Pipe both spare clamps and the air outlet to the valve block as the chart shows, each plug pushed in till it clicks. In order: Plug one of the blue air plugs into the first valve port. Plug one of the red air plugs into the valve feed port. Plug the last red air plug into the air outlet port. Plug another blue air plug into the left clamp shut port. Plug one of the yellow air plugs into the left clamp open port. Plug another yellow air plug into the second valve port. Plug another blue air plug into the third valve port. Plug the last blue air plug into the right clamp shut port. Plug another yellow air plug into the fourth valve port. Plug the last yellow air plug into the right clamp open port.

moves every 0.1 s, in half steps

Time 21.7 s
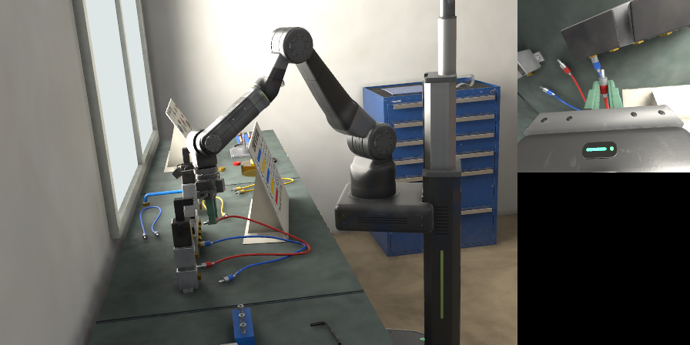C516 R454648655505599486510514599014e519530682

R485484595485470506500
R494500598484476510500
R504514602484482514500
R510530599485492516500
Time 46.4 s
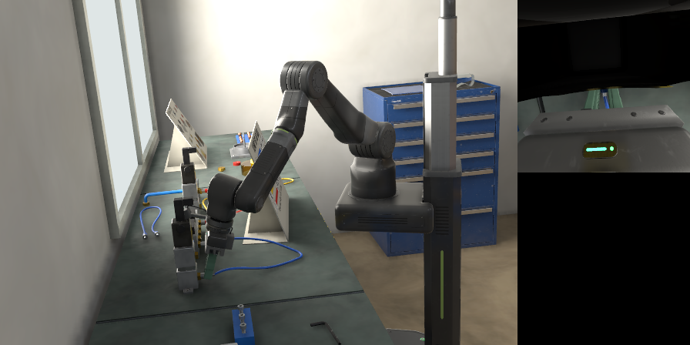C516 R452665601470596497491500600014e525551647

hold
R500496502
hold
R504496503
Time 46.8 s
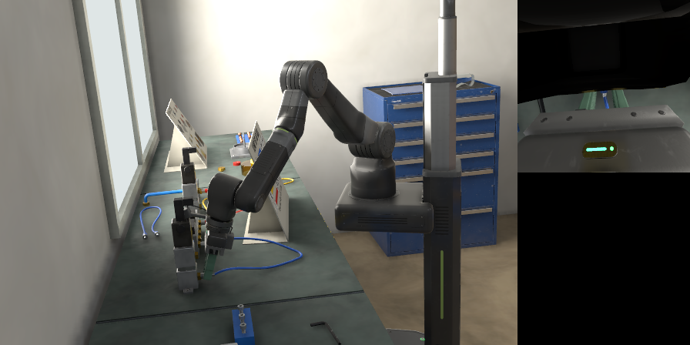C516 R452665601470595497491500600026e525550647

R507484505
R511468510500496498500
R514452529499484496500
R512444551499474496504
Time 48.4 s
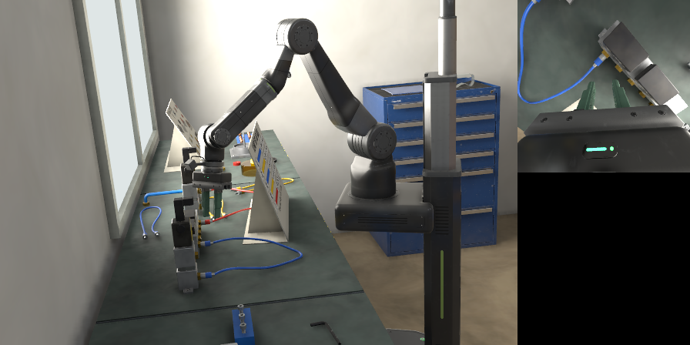C516 R452646662490597478415503553030e523524689

R507494598500466502500
R506496600500468502500
R506498600500466502500
R506500600500466502500
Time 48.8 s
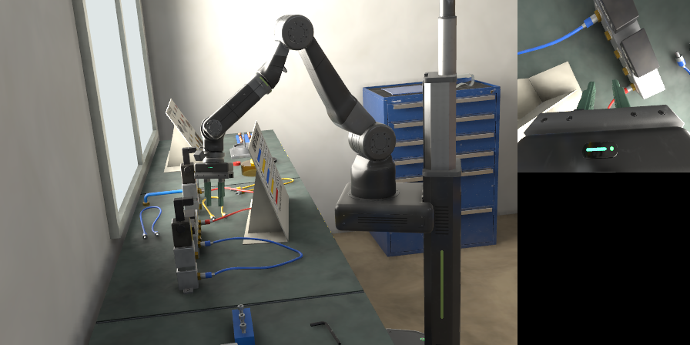C516 R453645684495597476404502529030e522522701

R508504601500468502500
R508508601498468502500
R508512599498468502500
R507514596498468502500
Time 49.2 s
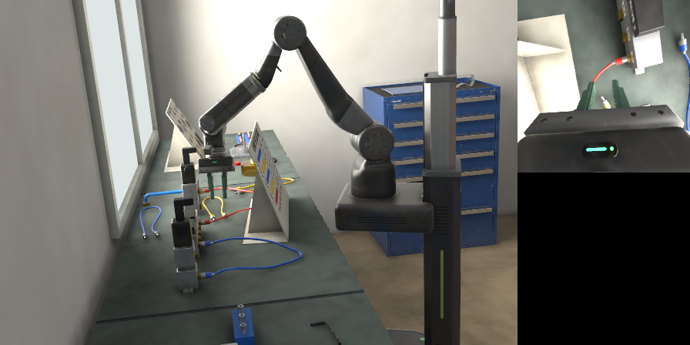C516 R455647706500596473400501505030e519523712

R506518588498472502500
R506522574498476502500
R507520548500484500500
R504516525500492500500
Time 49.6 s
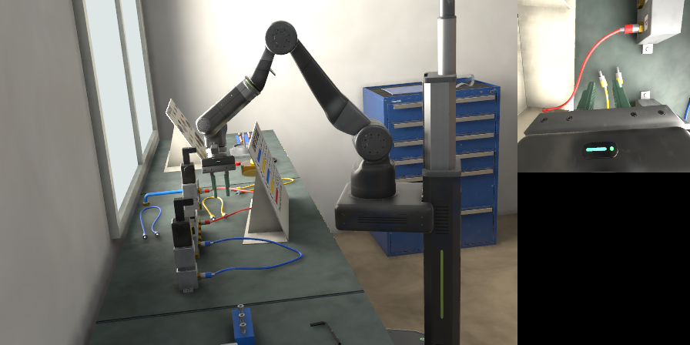C516 R456652722504596472401500487030e514526720

R502508511
hold
hold
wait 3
R502498498
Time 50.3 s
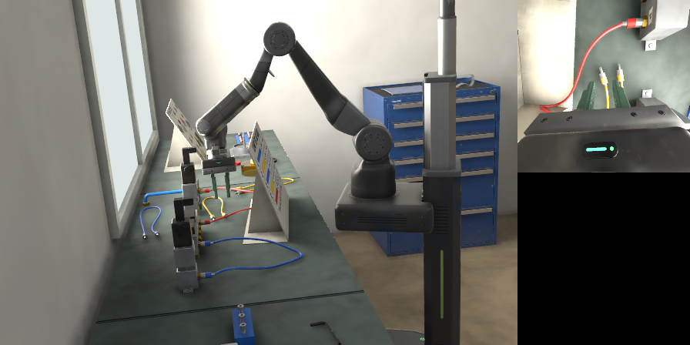C516 R456653723504596472401500486030e513527721

hold
hold
hold
R502510498494508499500
R503522496486516498500
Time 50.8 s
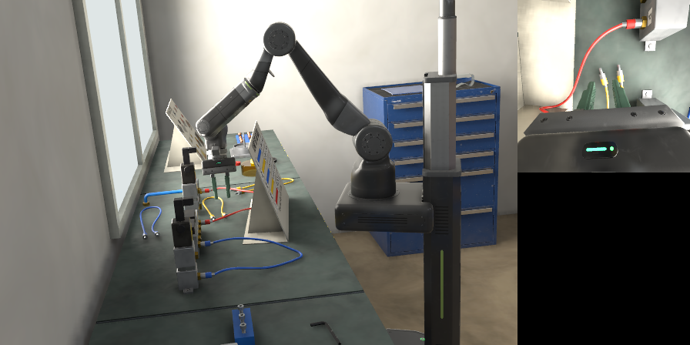C516 R456654722504595470401500488030e512528721

R502536498486516500500
R502548498490512500500
R502552498
R502546500498502500500
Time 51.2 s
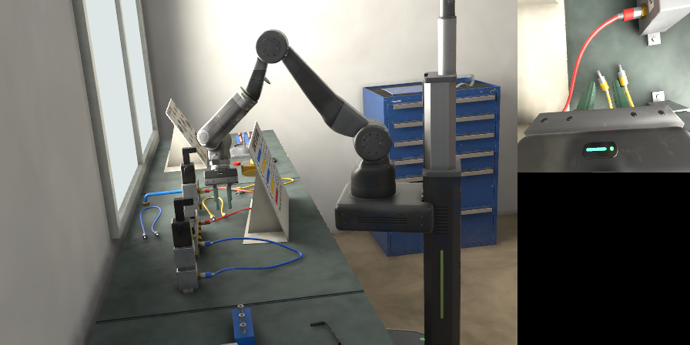C516 R456664722501593462400500497030e506533725

R502532500
R502518500
R502508500
hold
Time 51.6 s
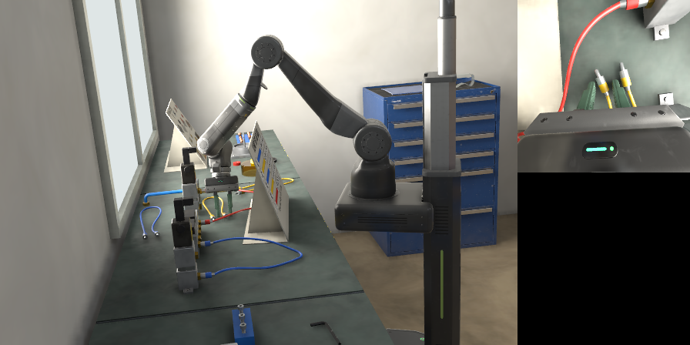C516 R456669722501593462400500497030e503536725

hold
R502498500500500500470
hold
hold
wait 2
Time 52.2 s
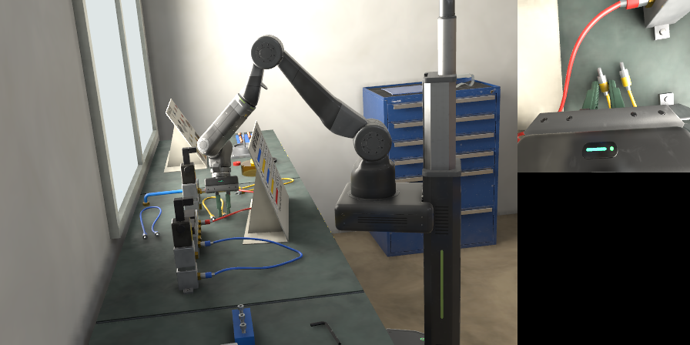C516 R456669722501593462400500497014e503536725

hold
hold
hold
hold
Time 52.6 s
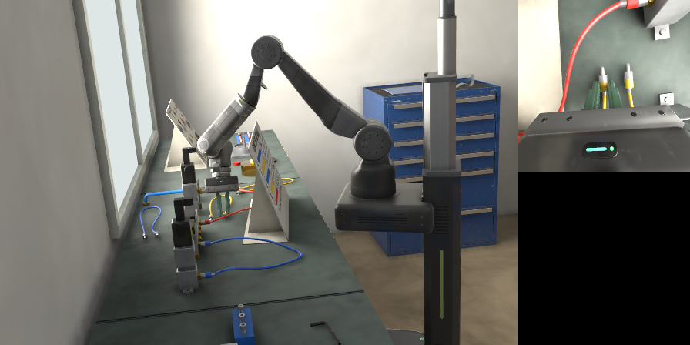C516 R456669722501593462400500497014e503536725

R500482498500502500500
R501460496502504502500
R500428490504506503500
R499402482504510503500
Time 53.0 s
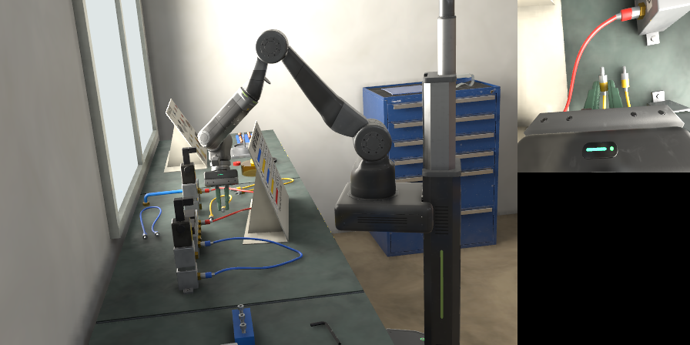C516 R456660721499593463400499500014e509531724

R498390475506512503500
R499388471506514503500
R497388469506516503500
R497388465506518503500
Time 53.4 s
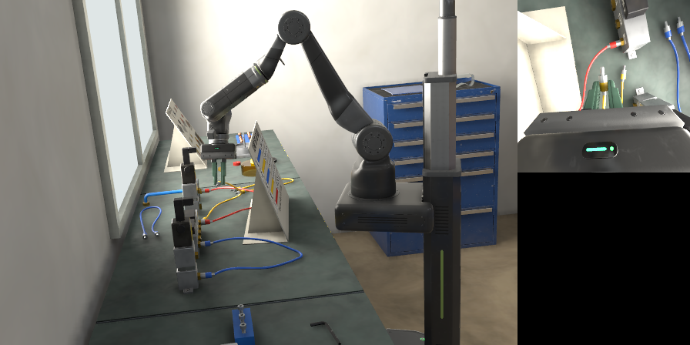C516 R455636715493594468401497511014e526518718

R500390462506518503500
R501392458506518503500
R501394456506520503500
R504396452508520503500
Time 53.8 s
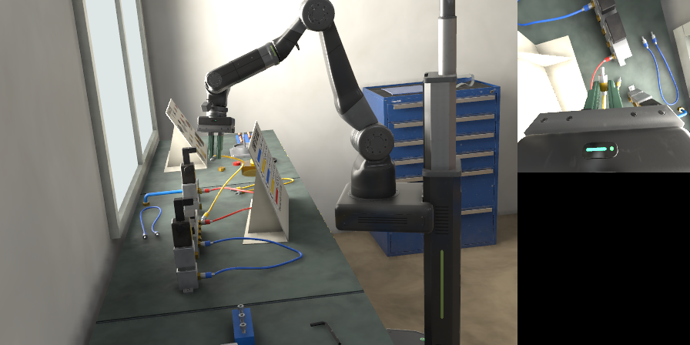C516 R454612706487596474404494525014e543510714

R507398446508520503500
R509402441506522503500
R510408435505522505500
R513416429505522505500
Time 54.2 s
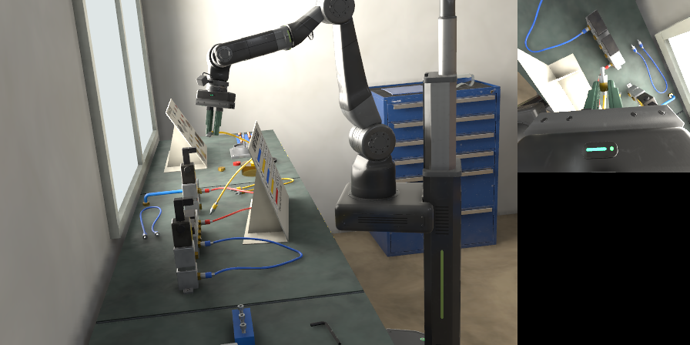C516 R456593694481596481408490539014e556506711

R519426422506524503500
R522436414503524505500
R525450407503524505500
R530464403503526505500
